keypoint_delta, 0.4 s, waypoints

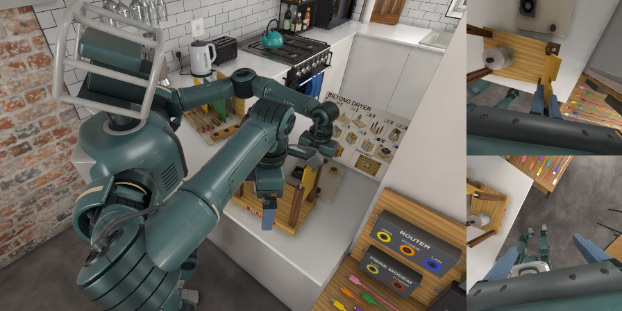R 63 461 390, 0 100 0, 4 0 -100, 110. L 260 635 682, 0 100 0, 80 0 -60, 4. Base. Camera 899, 0 65 76, 100 0 0

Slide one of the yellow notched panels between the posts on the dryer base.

R500500500 L500562500495501503502501497 B500500500
